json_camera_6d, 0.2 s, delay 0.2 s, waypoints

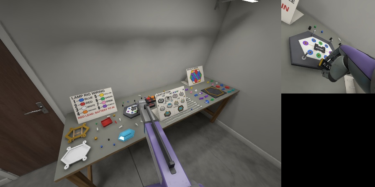R -21 193 1054, 0 82 57, -15 -56 81, 25, tips 15 26 122, 24 66 123, 6 67 122, -8 28 65, -17 31 56. Base. Camera 1703, 0 -82 -57
{"arm": {"position": [-0.021, 0.193, 1.054], "rotation": [-0.989, 0.087, -0.123, -0.150, -0.561, 0.814], "gripper": 0.025, "thumb": [0.015, 0.026, 0.122], "index": [0.024, 0.066, 0.123], "middle": [0.006, 0.067, 0.122], "ring": [-0.008, 0.028, 0.065], "little": [-0.017, 0.031, 0.056]}, "base": [0.000, 0.000, 0.000]}

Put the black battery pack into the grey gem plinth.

{"arm": {"position": [-0.074, 0.156, 1.106], "rotation": [-0.897, 0.249, -0.366, -0.443, -0.513, 0.735], "gripper": 0.011, "thumb": [0.017, 0.041, 0.117], "index": [0.023, 0.058, 0.121], "middle": [0.006, 0.061, 0.120], "ring": [-0.008, 0.029, 0.064], "little": [-0.016, 0.031, 0.057]}, "base": [0.000, 0.000, 0.000]}
